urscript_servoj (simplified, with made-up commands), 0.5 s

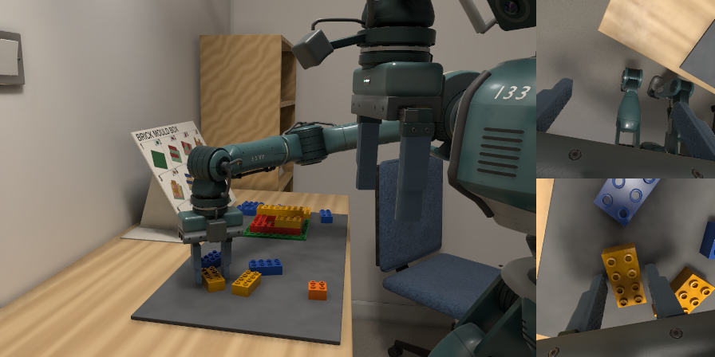R joints 74 25 -80 75 -105 90 119, 540 -127 30, -1 -1 -100, -94 -34 1, 42. L joints 127 58 -101 120 117 -98 63, 350 226 272, 0 0 -100, 0 -100 0, 110. Torso joints 326. Base. Camera 499 632 368, -8 -98 -20, -100 8 2
right: servoj([1.2971, 0.4287, -1.3956, 1.3055, -1.8248, 1.5702, 2.0794])
right: rq_move(157)
left: servoj([2.2244, 1.0044, -1.7682, 2.0954, 2.0504, -1.7080, 1.0910])
left: rq_move(0)
set_torso([0.326])
set_base([0.000, 0.000, 0.0000])

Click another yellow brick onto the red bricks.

right: rq_move(255)
